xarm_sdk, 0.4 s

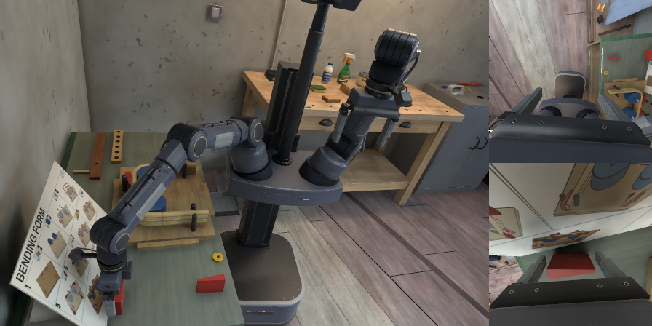R 562 -555 780, 0 0 -100, -100 -2 0, 96. L 446 21 1259, 0 0 -100, 0 -100 0, 110. Base. Camera 1125 -388 1601, -83 16 -54, 9 98 16
right.set_servo_cartesian([561.7, -555.3, 779.5, -179.8, 0.3, -88.8])
right.set_gripper_position(744)
left.set_servo_cartesian([445.8, 20.7, 1258.9, -179.9, 0.1, 0.0])
left.set_gripper_position(850)
base.move(0.0, 0.0, 0.0)

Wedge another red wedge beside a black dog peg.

right.set_servo_cartesian([561.6, -554.8, 779.5, -179.9, 0.3, -88.8])
right.set_gripper_position(435)
left.set_servo_cartesian([445.7, 20.6, 1259.0, -179.9, 0.1, 0.0])
base.move(-0.2, -0.1, 0.0)
